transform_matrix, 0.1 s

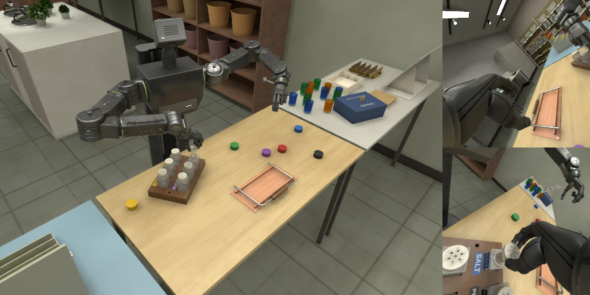R 356 -34 142, -1 0 -100, -20 98 0, 28, tips 13 19 104, 20 61 105, 5 60 105, -8 36 47, -18 35 43. L 401 358 252, 38 -33 -86, -66 55 -50, 49, tips 13 -8 105, 20 -70 105, 5 -70 105, -8 -34 55, -17 -32 50. Base. Camera 1330 -464 970, -68 40 -61, 49 87 2
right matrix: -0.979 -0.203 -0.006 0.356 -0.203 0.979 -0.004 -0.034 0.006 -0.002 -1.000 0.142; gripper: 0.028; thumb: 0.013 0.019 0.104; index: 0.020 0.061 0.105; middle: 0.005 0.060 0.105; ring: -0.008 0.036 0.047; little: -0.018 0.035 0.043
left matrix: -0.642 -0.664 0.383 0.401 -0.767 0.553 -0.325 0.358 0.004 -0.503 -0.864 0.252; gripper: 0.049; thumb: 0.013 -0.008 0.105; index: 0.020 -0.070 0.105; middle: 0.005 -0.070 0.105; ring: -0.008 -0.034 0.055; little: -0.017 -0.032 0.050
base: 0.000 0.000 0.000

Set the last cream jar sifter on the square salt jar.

right matrix: -0.979 -0.203 -0.006 0.356 -0.203 0.979 -0.004 -0.034 0.007 -0.002 -1.000 0.130; gripper: 0.014; thumb: 0.015 0.041 0.097; index: 0.018 0.048 0.102; middle: 0.005 0.051 0.102; little: -0.018 0.034 0.043
left matrix: -0.642 -0.664 0.383 0.401 -0.767 0.553 -0.325 0.359 0.004 -0.503 -0.865 0.252; middle: 0.005 -0.071 0.106
